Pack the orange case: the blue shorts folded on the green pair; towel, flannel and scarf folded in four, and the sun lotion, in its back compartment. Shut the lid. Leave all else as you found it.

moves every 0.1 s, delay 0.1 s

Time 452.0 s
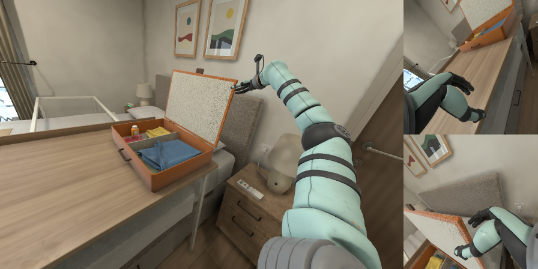C525 R541514425419542541553526580050t513509605i518570605m503573605e579527326 L400588253511599513524510403044t512489605i518433605m504432605e392542152 E454517

R494501503t500503500i500496500m500495500
Rt500501500i500499500m501500500
R500498498t500505500i500497500m500499500
Rt500501500i500499500m500498500
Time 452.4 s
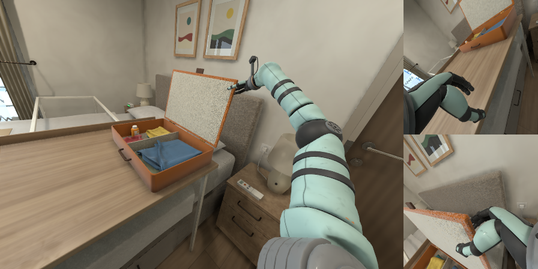C525 R539515427419542541553526580043t513512605i518566605m503568605e578527326 L400588253511599513524510403044t512489605i518433605m504432605e392542151 E454517

Rt500504500i500497500m500495500
Rm500495500
Rm500499500
Rt500507499i500495500m500499500
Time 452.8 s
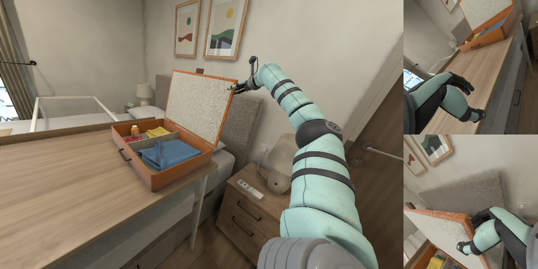C525 R538515427419542541554526580036t513515605i518564605m503564605e578527326 L400588253511599513524510403044t512489605i518433605m504432605e392542152 E454517

Rt500503500i500496500m500496500
R501498498t500503500i500498500m500498500
Rt500500501i500499500m500499500
Rt500501500i500499500m500499500
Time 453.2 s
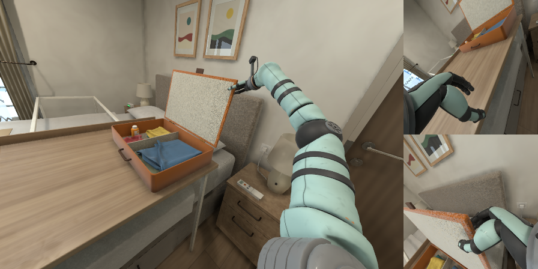C525 R539515427419542541554526580028t513519604i518560605m503561605e578527326 L400588253511599513524510403044t512489605i518433605m504432605e392542152 E454517

Rt500506499i500495500m500497500
R501498498t500503500i500497500m500496500
Rt500503500i500499500m500499500
Rt500507498i500496499m500498499
Rt500499500i500500501m500499500
